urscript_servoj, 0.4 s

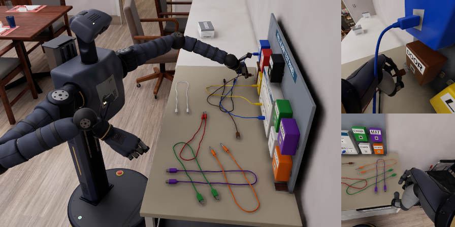R joints 74 86 -53 131 -90 62 -118, 441 -249 224, 3 50 -87, 100 -7 0, 14, tips 18 26 107, 18 67 108, 6 43 75, -10 40 67, -21 39 59. L joints 98 70 -123 62 50 -58 130, 553 753 46, 46 21 -86, 29 -95 -8, 4, tips 19 -35 107, 18 -62 109, 6 -46 60, -11 -44 54, -22 -43 49. Torso joints 591. Base. Camera 949 -910 941, -40 72 -57, 88 47 -4
servoj([1.2979, 1.5008, -0.9283, 2.2830, -1.5747, 1.0891, -2.0539]) # right
rq_move(217) # right
set_thumb([0.018, 0.026, 0.107]) # right
set_index([0.018, 0.067, 0.108]) # right
set_middle([0.006, 0.043, 0.075]) # right
set_ring([-0.010, 0.040, 0.067]) # right
set_little([-0.021, 0.039, 0.059]) # right
servoj([1.7185, 1.2220, -2.1387, 1.0751, 0.8758, -1.0047, 2.2729]) # left
rq_move(244) # left
set_thumb([0.019, -0.035, 0.107]) # left
set_index([0.018, -0.062, 0.109]) # left
set_middle([0.006, -0.046, 0.060]) # left
set_ring([-0.011, -0.044, 0.054]) # left
set_little([-0.022, -0.043, 0.049]) # left
set_torso([0.591])
set_base([0.000, 0.000, 0.0000])

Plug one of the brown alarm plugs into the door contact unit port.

rq_move(216) # right
set_index([0.018, 0.068, 0.108]) # right
servoj([1.7124, 1.2094, -2.1337, 1.0546, 0.8959, -0.9952, 2.2510]) # left
rq_move(255) # left
set_thumb([0.019, -0.050, 0.096]) # left
set_index([0.022, -0.042, 0.097]) # left
set_middle([0.006, -0.045, 0.062]) # left
set_ring([-0.011, -0.044, 0.055]) # left
set_little([-0.022, -0.043, 0.050]) # left
set_base([0.000, 0.000, -0.0002])
